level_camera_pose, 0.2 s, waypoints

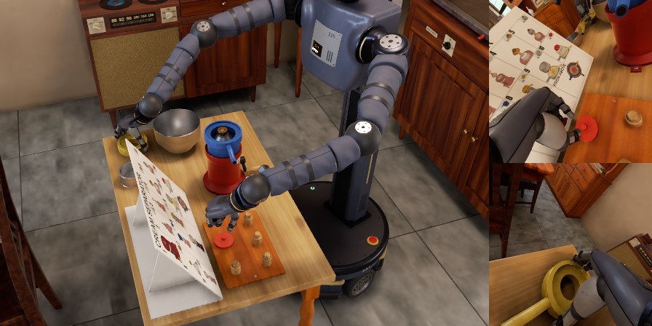R -397 1207 1490, 0 100 0, -82 0 57, 96, tips 12 -14 121, 23 107 123, 4 107 123, -15 107 120, -33 111 98. L -63 1145 1050, 1 100 0, 91 0 -42, 11, tips 15 -29 124, 15 -65 125, 6 -44 74, -10 -40 66, -21 -39 59. Base. Camera 1228, 0 66 75, 100 0 0
R401802623500600500418500557096t500500500i500500500m500500500r500500500l500500500 L484786513501600500591500458011t500500500i500500500m500500500r500500500l500500500 B500500500

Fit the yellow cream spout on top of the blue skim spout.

R401802623500600500418500557084t502514504i500492502m500492501r500492502l499503498 L484786513501600500591500458010r500500501l501500500
